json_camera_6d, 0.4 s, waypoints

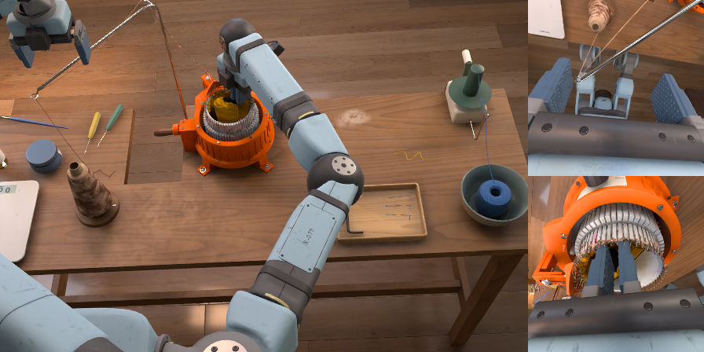R -54 -190 1440, 1 58 81, 68 60 -43, 10. L -374 -220 1120, 6 54 84, 100 -5 -4, 94. Camera 2021, -6 -55 -84
{"right": {"position": [-0.054, -0.190, 1.440], "rotation": [0.737, -0.554, 0.387, 0.675, 0.597, -0.433], "gripper": 0.010}, "left": {"position": [-0.374, -0.220, 1.120], "rotation": [-0.019, -0.837, 0.546, 0.998, -0.050, -0.041], "gripper": 0.094}}

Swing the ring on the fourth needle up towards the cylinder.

{"right": {"position": [-0.054, -0.190, 1.441], "rotation": [0.737, -0.553, 0.388, 0.675, 0.597, -0.433], "gripper": 0.007}, "left": {"position": [-0.374, -0.220, 1.120], "rotation": [-0.019, -0.837, 0.546, 0.998, -0.050, -0.041], "gripper": 0.094}}
